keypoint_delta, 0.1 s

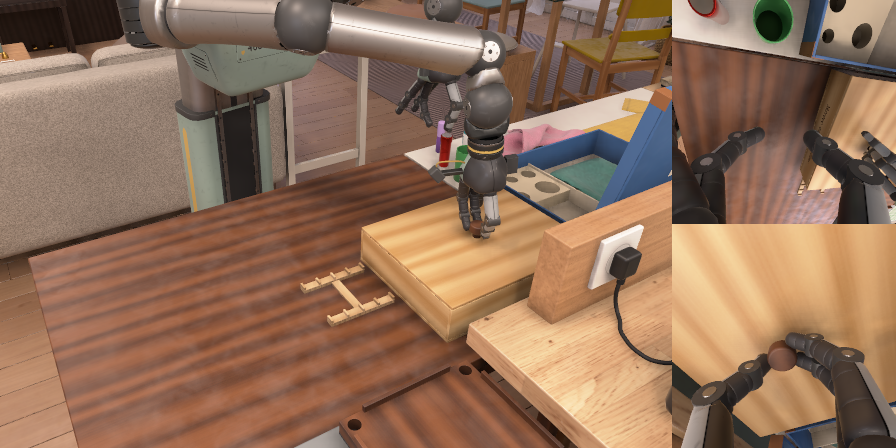R 267 603 917, 9 100 1, -15 0 99, 20, tips 0 -21 144, 23 11 146, 0 17 146, -23 78 145. L 221 526 1199, 3 98 -20, 57 -18 -80, 40, tips 0 30 145, 23 -102 129, 0 -28 147, -23 -103 129. Base. Camera 1505, 0 55 84, 100 0 0

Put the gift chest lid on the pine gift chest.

R500500499501500497499500505t500499500i500501500m500501500r500500500 L500500500503500496498501503t500500500i500500501m500500500r500499500 B500500500
